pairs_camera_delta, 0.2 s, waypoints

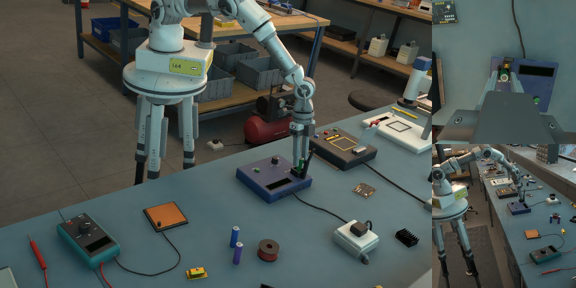R 277 56 1338, 2 93 35, -80 23 -56, 27. Camera 783, 11 -86 -50

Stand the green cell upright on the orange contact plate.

position x=+0 y=+0 z=+0 grip=-27
